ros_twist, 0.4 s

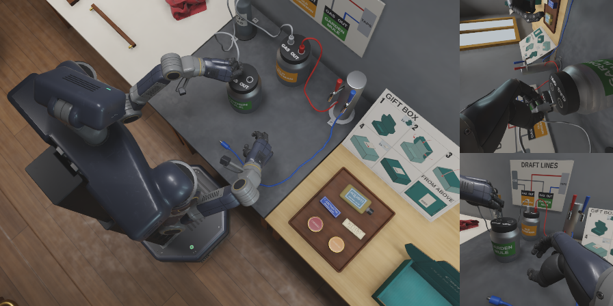R 370 -192 192, 21 57 -79, 97 -1 25, 31, tips 15 24 124, 24 69 125, 6 70 125, -10 40 66, -22 39 60. L 517 28 258, 84 10 -54, -16 99 -7, 10, tips 15 -33 125, 25 -60 126, 6 -58 125, -10 -43 55, -22 -42 51. Base. Camera 89 -535 1556, 14 26 -96, 71 -70 -8

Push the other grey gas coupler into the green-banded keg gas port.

right_twist: {linear: {x: 0.000, y: 0.000, z: 0.000}, angular: {x: 0.00, y: 0.00, z: 0.00}}
right_gripper: {position: 0.031}
right_thumb: {thumb_x: 0.000, thumb_y: 0.000, thumb_z: 0.000}
right_index: {index_x: 0.000, index_y: 0.000, index_z: 0.000}
right_middle: {middle_x: 0.000, middle_y: 0.000, middle_z: 0.000}
right_ring: {ring_x: 0.000, ring_y: 0.000, ring_z: 0.000}
right_little: {little_x: 0.000, little_y: 0.000, little_z: 0.000}
left_twist: {linear: {x: -0.002, y: -0.001, z: -0.010}, angular: {x: 0.01, y: -0.19, z: 0.00}}
left_gripper: {position: 0.000}
left_thumb: {thumb_x: 0.000, thumb_y: 0.000, thumb_z: 0.000}
left_index: {index_x: 0.000, index_y: 0.000, index_z: 0.000}
left_middle: {middle_x: 0.000, middle_y: 0.000, middle_z: 0.000}
left_ring: {ring_x: 0.000, ring_y: 0.000, ring_z: 0.000}
left_little: {little_x: 0.000, little_y: 0.000, little_z: 0.000}
cmd_vel: {linear: {x: 0.000, y: 0.000}, angular: {z: 0.000}}
